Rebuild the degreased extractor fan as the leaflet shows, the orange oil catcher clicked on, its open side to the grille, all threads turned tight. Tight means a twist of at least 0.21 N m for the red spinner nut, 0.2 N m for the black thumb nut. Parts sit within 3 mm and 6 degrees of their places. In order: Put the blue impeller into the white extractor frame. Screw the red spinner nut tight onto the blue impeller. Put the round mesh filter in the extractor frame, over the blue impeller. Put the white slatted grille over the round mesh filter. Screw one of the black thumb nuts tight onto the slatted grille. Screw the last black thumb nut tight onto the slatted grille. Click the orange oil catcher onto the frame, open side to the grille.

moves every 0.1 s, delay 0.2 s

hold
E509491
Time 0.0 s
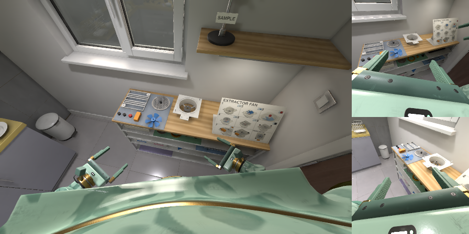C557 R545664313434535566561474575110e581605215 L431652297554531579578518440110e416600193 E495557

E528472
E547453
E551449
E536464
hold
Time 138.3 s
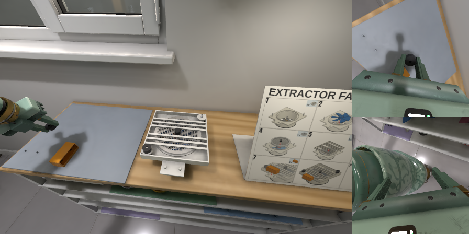C544 R553673229451583526580531551110e594579162 L393588332505588548575465556026e361547241 E507544

L556493514504500487500
L556494511499500488500
L556495510496500489500
L555496509495500489500
L556496508495500490500
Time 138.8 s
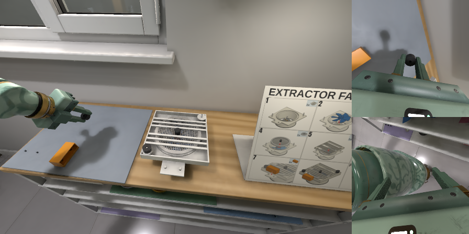C544 R553673229451583526580531551110e594579162 L423583339524581554563445554026e363536257 E507544

L556496507494500490500
L556497506494500490500
L556497505494500491500
L557497503494500492500
L557498503493500493500
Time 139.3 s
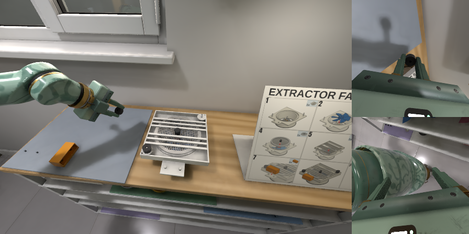C544 R553673229451583526580531551110e594579162 L454581343538580546552441561026e375526279 E507544

L555499501491499496500
L554500499488498500500
L554500499487498504500e554485536
L553500498487498506500e559483531
L552500497487497509500
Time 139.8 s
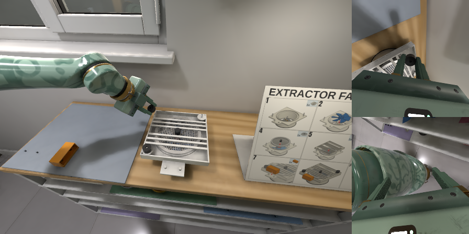C544 R553673229451583526580531551110e594579162 L484581343541585532548450572026e399520300 E507544

L550500497487497511500
L550500496488496512500
L547500496490496513500
L544501496491497515500
L540501497492497514500
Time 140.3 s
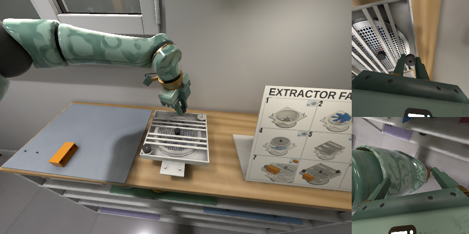C544 R553673229451583526580531551110e594579162 L512581341521597511550479584026e437514309 E507544

L530501498495497511500
L520500498497498507500
L509500499499499503500
L503500500
hold
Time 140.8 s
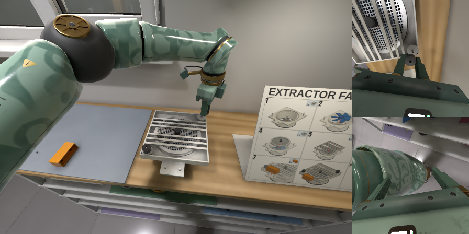C544 R552673229451583526580531551110e594579162 L528582340500600500549500587026e465517305 E507544

hold
L495503503
L491506506
L491510506
L494511504
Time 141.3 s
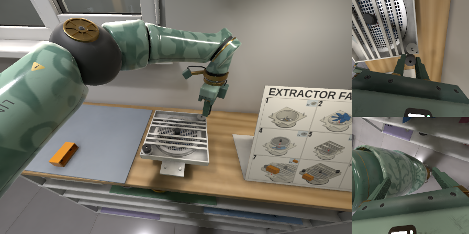C544 R552673229451583527580531551110e594579162 L527583341500600500549500587026e464518306 E507544

L497512502
L498512501
L499509500
hold
hold
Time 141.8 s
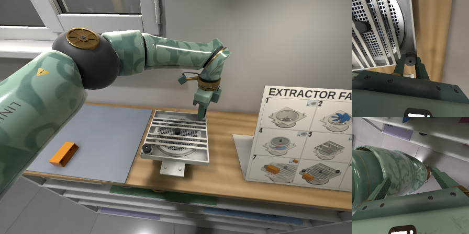C544 R553673229451583526580531551110e594579162 L525589342500600500549500587026e463521307 E507544

L500501500500522501500
L500501500500544502500
L499501500501551501500
L499501500500552501500
L499501500500552502500
